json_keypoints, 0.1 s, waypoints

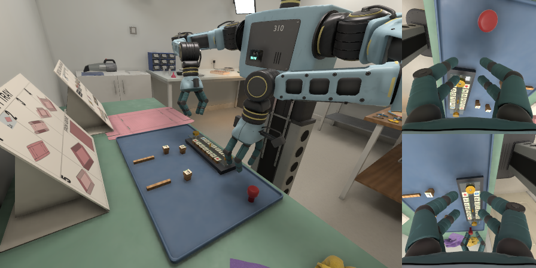R 330 -123 135, 2 26 -96, -100 8 0, 35, tips 19 -25 131, 19 26 131, -19 25 131, -19 -25 131. L 336 168 82, 1 -11 -99, 99 17 -1, 34, tips 19 25 131, 19 -25 131, -19 -25 131, -19 24 131. Base. Camera 671 471 374, -49 -75 -44, -85 52 6
{"right": {"points": [327.9, -154.0, 250.8, 357.6, -124.7, 135.1, 303.1, -120.4, 135.1], "thumb": [19.0, -25.1, 130.8], "index": [18.6, 25.7, 130.7], "middle": [-18.6, 24.6, 131.2], "ring": [-18.6, -24.8, 131.1]}, "left": {"points": [334.5, 181.0, 201.6, 362.9, 172.6, 82.1, 309.3, 163.4, 82.4], "thumb": [18.5, 25.2, 130.7], "index": [18.6, -25.3, 130.6], "middle": [-18.6, -25.0, 130.8], "ring": [-18.6, 24.5, 131.0]}, "base": [0.0, 0.0, 0.000]}

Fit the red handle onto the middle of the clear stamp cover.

{"right": {"points": [329.6, -222.9, 256.2, 357.0, -182.4, 143.3, 302.6, -182.3, 143.3], "thumb": [18.1, -25.2, 130.6], "index": [18.6, 25.5, 130.6], "middle": [-18.6, 23.4, 130.8], "ring": [-18.6, -24.6, 130.7]}, "left": {"points": [350.7, 240.5, 199.3, 372.1, 256.7, 79.4, 330.8, 223.5, 79.2], "thumb": [18.5, 25.4, 130.7], "index": [18.6, -25.0, 130.6], "middle": [-18.6, -24.3, 130.6], "ring": [-18.6, 24.3, 130.8]}, "base": [0.2, 0.5, 0.000]}
